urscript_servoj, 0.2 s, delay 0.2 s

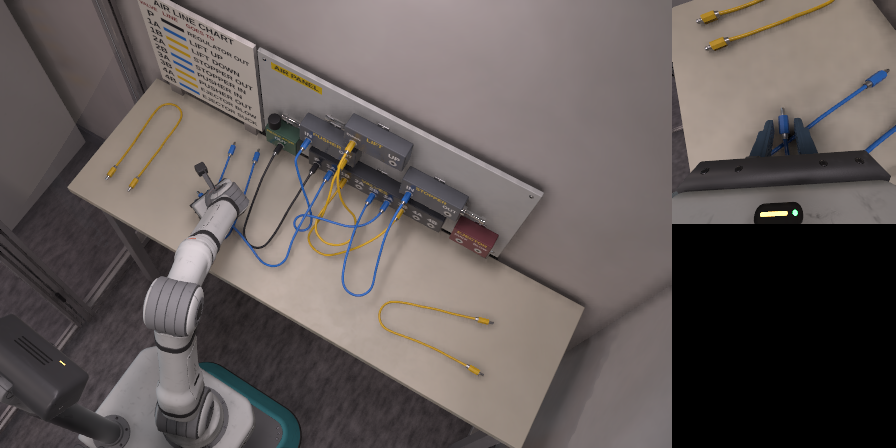R joints -20 15 114 46 41 -88, 515 274 878, 14 54 -83, 97 -25 -1, 28. Torso joints 313. Base. Camera 12 -357 2536, 35 17 -92, 53 -85 4
servoj([-0.3458, 0.2531, 1.9867, 0.7978, 0.7084, -1.5361])
rq_move(189)
set_torso([0.313])
set_base([0.000, 0.000, 0.0000])

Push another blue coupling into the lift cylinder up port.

servoj([-0.3462, 0.2526, 1.9876, 0.7982, 0.7081, -1.5363])
rq_move(254)
